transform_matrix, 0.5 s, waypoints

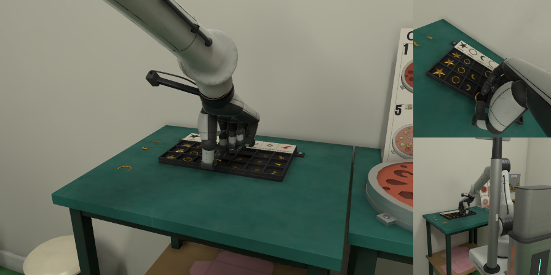R 632 51 869, -2 8 -100, 99 16 -1, 11, tips 24 43 154, 25 88 157, 9 63 98, -14 58 86, -31 57 78. Base. Camera 16 -345 1198, 78 53 -34, 56 -83 -2
matrix: -0.163 0.986 -0.019 0.632 0.983 0.164 0.078 0.051 0.080 -0.006 -0.997 0.869; gripper: 0.011; thumb: 0.024 0.043 0.154; index: 0.025 0.088 0.157; middle: 0.009 0.063 0.098; ring: -0.014 0.058 0.086; little: -0.031 0.057 0.078
base: 0.000 0.000 0.000

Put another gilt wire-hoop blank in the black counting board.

matrix: -0.174 0.985 -0.002 0.693 0.982 0.174 0.071 0.058 0.070 0.010 -0.997 0.868; gripper: 0.008; thumb: 0.024 0.045 0.154; index: 0.025 0.086 0.156; middle: 0.009 0.062 0.098; ring: -0.015 0.058 0.086; little: -0.030 0.057 0.078
